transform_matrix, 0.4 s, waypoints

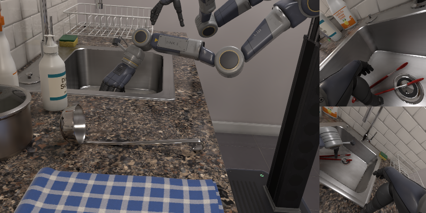R 499 -76 1049, 0 0 -100, 100 0 0, 96, tips 15 -12 123, 21 106 124, 4 106 125, -13 107 122, -28 104 102. L 682 201 819, 8 -14 -99, -62 -78 6, 80, tips 15 0 125, 21 -95 125, 4 -94 126, -12 -95 122, -28 -95 107. Camera 528 1230 1284, -1 -91 -42, -100 -1 7
right matrix: 0.000 1.000 -0.003 0.499 1.000 0.000 -0.001 -0.076 -0.001 -0.003 -1.000 1.049; gripper: 0.096; thumb: 0.015 -0.012 0.123; index: 0.021 0.106 0.124; middle: 0.004 0.106 0.125; ring: -0.013 0.107 0.122; little: -0.028 0.104 0.102
left matrix: 0.777 -0.624 0.084 0.682 -0.611 -0.779 -0.139 0.201 0.152 0.056 -0.987 0.819; gripper: 0.080; thumb: 0.015 0.000 0.125; index: 0.021 -0.095 0.125; middle: 0.004 -0.094 0.126; ring: -0.012 -0.095 0.122; little: -0.028 -0.095 0.107

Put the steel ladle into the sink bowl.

right matrix: 0.000 1.000 -0.001 0.498 1.000 0.000 -0.001 -0.076 -0.001 -0.001 -1.000 1.049
left matrix: 0.845 -0.494 0.205 0.653 -0.490 -0.869 -0.075 0.240 0.216 -0.037 -0.976 0.958; gripper: 0.096; thumb: 0.015 0.012 0.123; index: 0.021 -0.106 0.124; middle: 0.004 -0.107 0.125; ring: -0.012 -0.106 0.122; little: -0.029 -0.105 0.102
